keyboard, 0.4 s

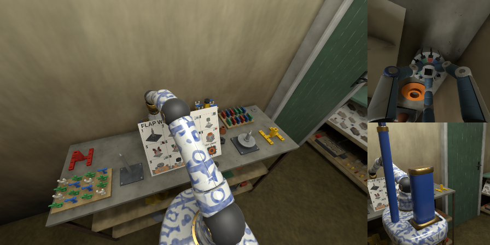R -171 686 613, -1 100 1, -17 -1 99, 27, tips 0 -22 145, 18 11 145, -18 10 144. Base. Camera 747, 0 72 70, 100 0 0

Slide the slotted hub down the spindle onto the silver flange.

> r7 x15 index 1 0 1
